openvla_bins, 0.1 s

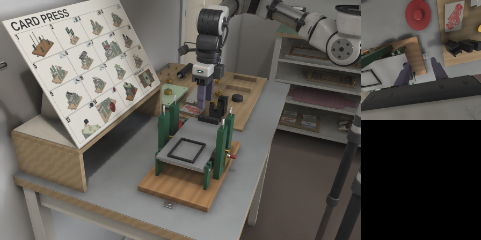R 71 -57 982, -4 88 48, 41 -42 81, 50. Base. Camera 550, 4 -87 -48

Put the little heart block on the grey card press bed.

125 125 144 128 129 128 148 128 128 128
